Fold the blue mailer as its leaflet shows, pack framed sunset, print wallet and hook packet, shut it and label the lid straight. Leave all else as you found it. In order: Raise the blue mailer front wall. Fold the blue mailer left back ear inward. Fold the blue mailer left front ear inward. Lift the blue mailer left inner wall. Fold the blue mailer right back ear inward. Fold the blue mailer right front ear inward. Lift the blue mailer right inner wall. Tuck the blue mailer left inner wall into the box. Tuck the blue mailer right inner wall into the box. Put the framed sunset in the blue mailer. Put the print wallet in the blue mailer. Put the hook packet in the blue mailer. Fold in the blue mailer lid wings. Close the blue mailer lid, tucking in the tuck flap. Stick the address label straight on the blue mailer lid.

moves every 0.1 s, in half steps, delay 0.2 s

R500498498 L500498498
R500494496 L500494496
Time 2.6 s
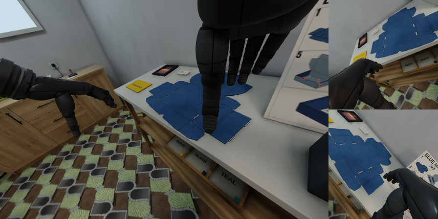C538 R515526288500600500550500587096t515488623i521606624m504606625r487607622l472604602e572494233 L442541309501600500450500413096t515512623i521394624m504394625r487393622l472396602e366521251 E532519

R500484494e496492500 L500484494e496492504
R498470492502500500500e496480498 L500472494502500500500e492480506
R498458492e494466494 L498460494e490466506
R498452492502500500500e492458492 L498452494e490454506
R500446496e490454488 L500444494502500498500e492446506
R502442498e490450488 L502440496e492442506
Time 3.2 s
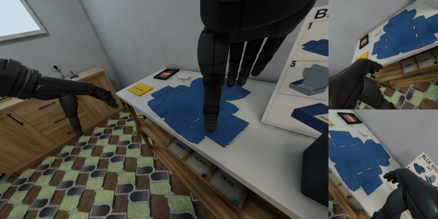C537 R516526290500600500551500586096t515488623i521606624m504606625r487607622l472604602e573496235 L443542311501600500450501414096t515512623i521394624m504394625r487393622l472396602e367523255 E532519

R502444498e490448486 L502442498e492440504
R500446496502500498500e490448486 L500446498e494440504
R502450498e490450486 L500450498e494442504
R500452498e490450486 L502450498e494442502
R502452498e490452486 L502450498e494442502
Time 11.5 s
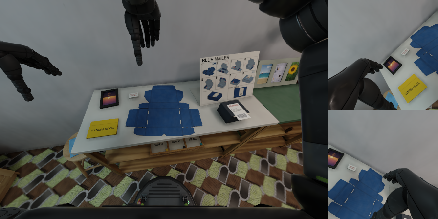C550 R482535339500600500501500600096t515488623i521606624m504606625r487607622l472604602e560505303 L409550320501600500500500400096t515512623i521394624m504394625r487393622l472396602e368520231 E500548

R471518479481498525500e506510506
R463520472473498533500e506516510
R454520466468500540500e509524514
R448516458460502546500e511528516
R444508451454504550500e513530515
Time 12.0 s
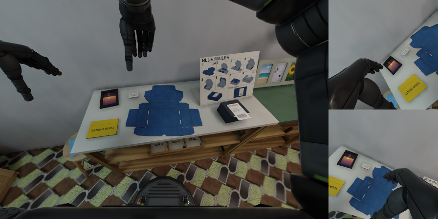C550 R475539333481597484497516599096t515488623i521606624m504606625r487607622l472604602e561508305 L409550320501600500500500400096t515512623i521394624m504394625r487393622l472396602e368520231 E500548

R439496447447508557500e515534517
R439482443437512561500e517542519
R441464443427516563500e519546519
R448446450419520566500e519550519
R454428462409524566500e523552517
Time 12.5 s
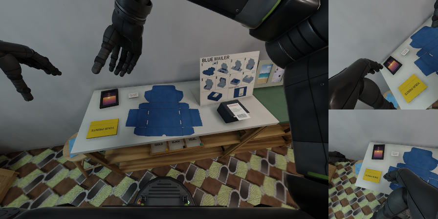C550 R459538319443564449488555582096t515488623i521606624m504606625r487607622l472604602e564516309 L409550320501600500500500400096t515512623i521394624m504394625r487393622l472396602e368520231 E500548

R467410479399526567500e521556517
R482398503389528565500e523560515
R499394530381530562500e525566513
R519398561373532558500e527566511
R536410590362530556500e528568507
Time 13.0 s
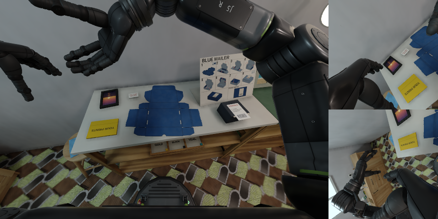C550 R449515313419478446461589523096t515488623i521606624m504606625r487607622l472604602e570528313 L409550320501600500500500400096t515512623i521394624m504394625r487393622l472396602e368520231 E500548

R553434618356528555500e526572505
R569466641352526551500e528574501
R579502657348524549500e528572497
R585544658346522547500
R587588652344520547500
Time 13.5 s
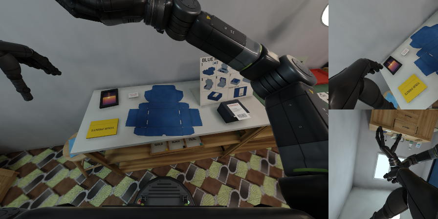C550 R459497342435430531427545448096t515488623i521606624m504606625r487607622l472604602e576544314 L409550320501600500500500400096t515512623i521394624m504394625r487393622l472396602e368520231 E500548

R586624632346518545500
R581654608348516543500e525570485
R574676577350516539500e525566481
R570694547351518535500e523566479
R573692515363522526500e527558475
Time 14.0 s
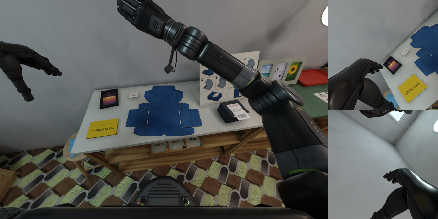C550 R478526378459504591420450466096t515488623i521606624m504606625r487607622l472604602e583560312 L409550320501600500500500400096t515512623i521394624m504394625r487393622l472396602e368520231 E500548

R582684492379524516500e533550470
R593664478400526501500e537538468
R607640473421524486500e539526468
R617622469435522475500e541518468
R620600464447520470500e541510470
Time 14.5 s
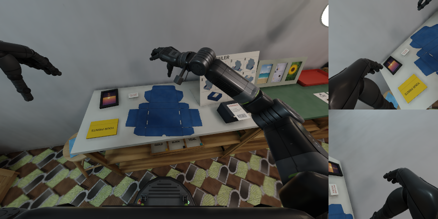C550 R498574379470580551428446543096t515488623i521606624m504606625r487607622l472604602e591574306 L409550320501600500500500400096t515512623i521394624m504394625r487393622l472396602e368520231 E500548

R618586459454516468500e539508470
R614572457460512468500e535506470
R604560453465510470500e531504473
R594548454467508473500e529500475
R584540454471506477500e525502477
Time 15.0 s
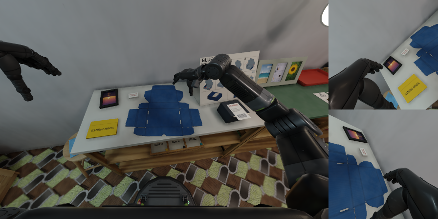C550 R527598369498599517427487567096t515488623i521606624m504606625r487607622l472604602e601577298 L409550320501600500500500400096t515512623i521394624m504394625r487393622l472396602e367520231 E500548

R572530457473504481500e521500481
R560524461477504485500e517500483
R545516468481502489500e513500487
R533510476488502491500e508500492
R521506485492500494500
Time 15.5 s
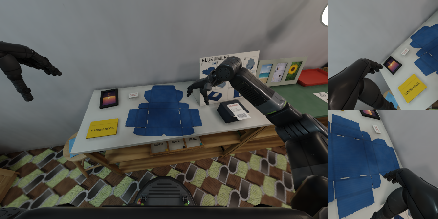C550 R546606359516599495430515570096t515488623i521606624m504606625r487607622l472604602e607578293 L409550320501600500500500400096t515512623i521394624m504394625r487393622l472396602e367520231 E500548

R512502493
R504500498
hold
hold
hold
hold
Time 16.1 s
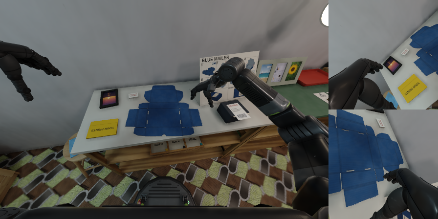C550 R549607356519598490431521570096t515488623i521606624m504606625r487607622l472604602e608578292 L409550320501600500500500400096t515512623i521394624m504394625r487393622l472396602e367520231 E500548

R502498500
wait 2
R502498498
L498500500
L490504504500498498500
L480510511502496494500
L471518517502494492500
L463528522500492490500e481556513
L457540528499490488500e481568521
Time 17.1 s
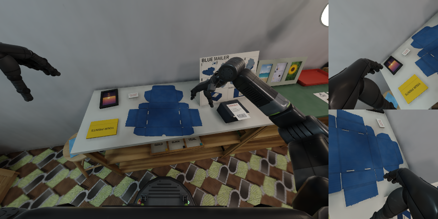C550 R549607356519598490431520570096t515488623i521606624m504606625r487607622l472604602e608578292 L406552322503600501501501400096t515512623i521394624m504394625r487393622l472396602e366522231 E500548

L458554536499490486500e479586527
L462566542497492486500e483590533
R502498500 L470578547495494488500e488596545
L484590553491496488500e495602556
L503602560490498490500e505604566
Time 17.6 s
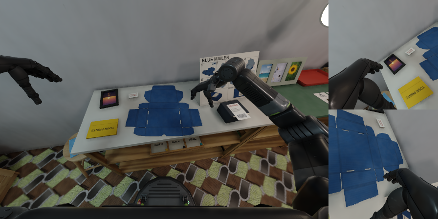C550 R550607356519598490431520570096t515488623i521606624m504606625r487607622l472604602e609578292 L397564329514599501508499400096t515512623i521394624m504394625r487393622l472396602e362540236 E500548

L523608563490502492500e518600577
L545608566490506496500e528596583
L565606567488512501500e540590594
L585600566488516505500e551578598
L599590562490518508500e559564597
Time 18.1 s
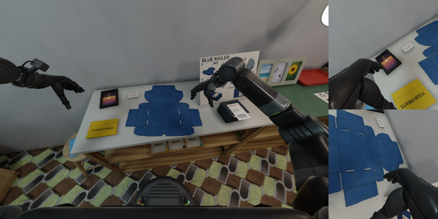C550 R550607356519598490431521570096t515488623i521606624m504606625r487607622l472604602e609578291 L400589344521597492506490401096t515512623i521394624m504394625r487393622l472396602e363564252 E500548

L611578555493520512500e567552597
L616564551495520514500e572540595
L616550543497522516500e574528589
L610538537499522518500e574518579
L599528529501520520500e569510569
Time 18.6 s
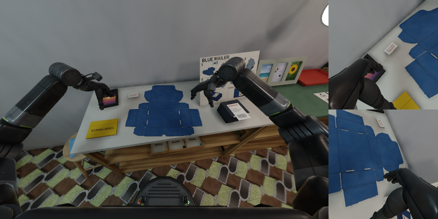C550 R550607356519598490431521570096t515488623i521606624m504606625r487607622l472604602e609578291 L424610359511597481492482402096t515512623i521394624m504394625r487393622l472396602e377579276 E500548

L587518524503518520500e563504559
L575514517503516518500e554500550
L561506513503514514500e544498536
L542502508504510510500
L526500505
